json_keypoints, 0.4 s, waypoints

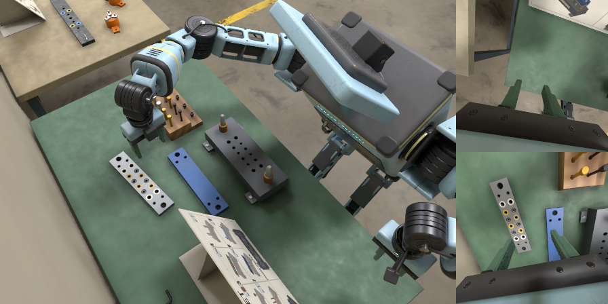R 613 -311 156, 1 -1 -100, -100 -6 -1, 74. L 367 336 173, 1 1 -100, 0 -100 -1, 42. Base. Camera 801 336 1028, -33 -46 -82, -79 62 -3
{"right": {"points": [612.6, -310.0, 275.6, 660.1, -307.9, 155.9, 566.5, -313.5, 155.4]}, "left": {"points": [366.3, 334.8, 293.1, 367.2, 304.4, 172.9, 367.4, 366.7, 173.3]}, "base": [0.0, 0.0, 0.000]}

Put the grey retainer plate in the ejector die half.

{"right": {"points": [616.3, -312.8, 272.2, 663.2, -310.4, 152.2, 569.7, -315.9, 152.2]}, "left": {"points": [370.4, 331.9, 292.6, 370.8, 301.9, 172.3, 371.0, 364.1, 172.9]}, "base": [51.0, -35.4, 0.043]}
